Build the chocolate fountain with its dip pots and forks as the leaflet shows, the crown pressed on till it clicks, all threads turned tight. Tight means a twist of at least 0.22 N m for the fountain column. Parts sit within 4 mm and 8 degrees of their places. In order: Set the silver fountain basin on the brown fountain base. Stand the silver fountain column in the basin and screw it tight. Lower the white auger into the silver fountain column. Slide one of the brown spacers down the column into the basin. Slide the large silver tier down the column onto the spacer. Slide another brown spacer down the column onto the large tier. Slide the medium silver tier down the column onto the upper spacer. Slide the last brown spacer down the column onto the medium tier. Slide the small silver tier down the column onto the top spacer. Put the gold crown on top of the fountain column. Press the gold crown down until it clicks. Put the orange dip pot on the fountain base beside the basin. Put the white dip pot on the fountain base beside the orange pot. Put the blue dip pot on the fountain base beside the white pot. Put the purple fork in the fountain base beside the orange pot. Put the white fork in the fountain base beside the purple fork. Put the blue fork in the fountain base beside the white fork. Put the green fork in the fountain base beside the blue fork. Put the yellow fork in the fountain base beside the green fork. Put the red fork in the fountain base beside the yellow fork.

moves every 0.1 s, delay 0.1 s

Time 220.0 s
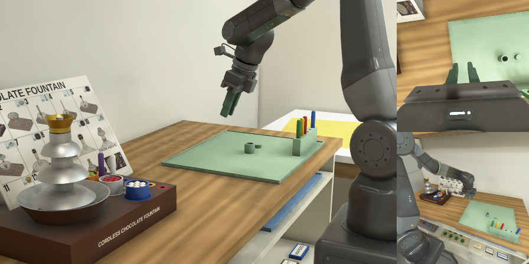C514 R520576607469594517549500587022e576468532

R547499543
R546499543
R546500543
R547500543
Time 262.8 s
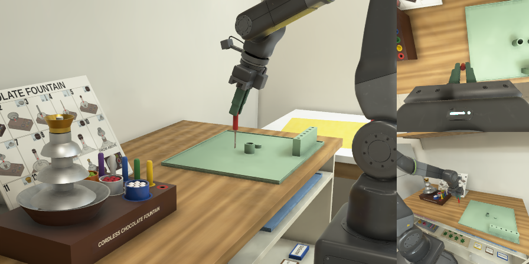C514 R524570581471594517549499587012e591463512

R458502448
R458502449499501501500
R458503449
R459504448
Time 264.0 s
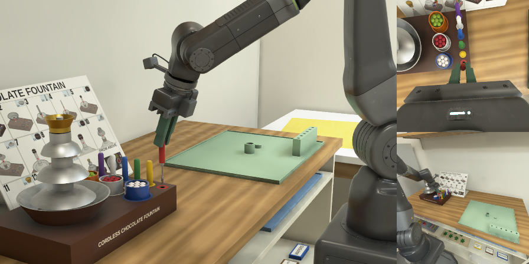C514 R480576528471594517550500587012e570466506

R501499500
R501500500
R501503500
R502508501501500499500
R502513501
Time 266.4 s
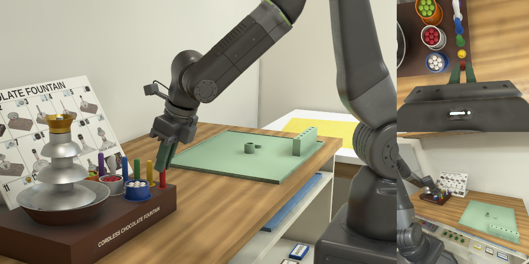C514 R480591528471594517550500587016e560469506

hold
hold
R501490500
R502479500500500499500
R504463499499500497500
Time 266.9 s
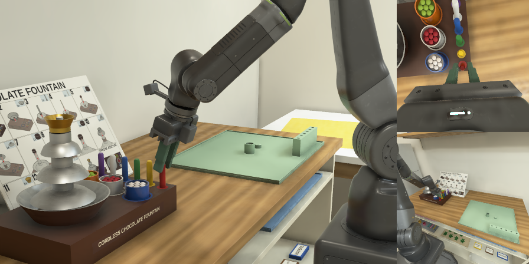C514 R480589529471594518550499587022e561469506

R508450496497500495539
R521445490495499492500
R534448483493498488540
R543452478493498487540
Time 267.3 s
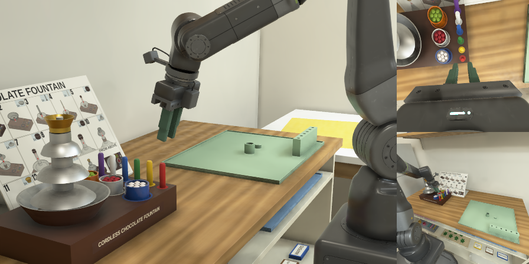C514 R485570526478597514549499587026e575465506

R545456477493499487522
R541461480494499489500
R533468484495499492500
R523478489497500494500
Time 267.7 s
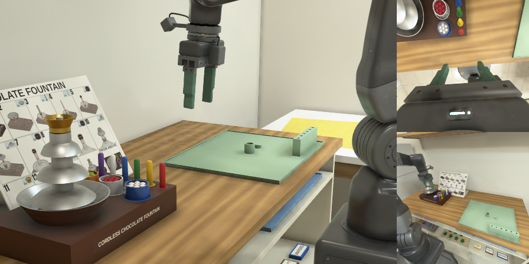C514 R500552518493600504547500588070e593463507

R514487494
R506494497
hold
hold
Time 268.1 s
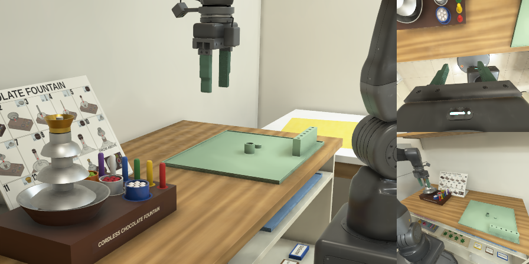C514 R509544513499600500547500588070e599463507

hold
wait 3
R500501501
hold
R500500500
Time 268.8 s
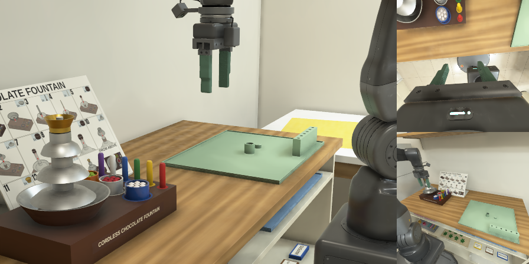C514 R509544513500600500547500588070e599463507

hold
hold
hold
hold
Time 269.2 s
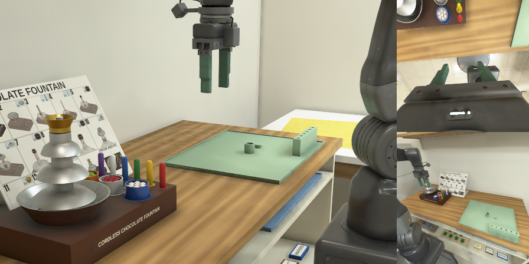C514 R509544513500600500547500588070e599463507

hold
hold
hold
hold
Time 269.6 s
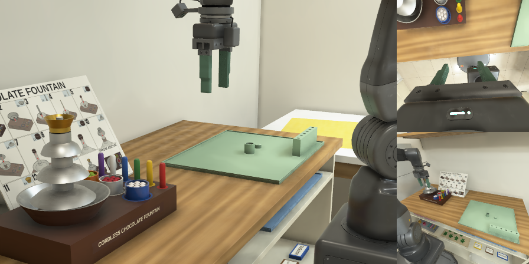C514 R509544513500600500547500588070e599463507

done
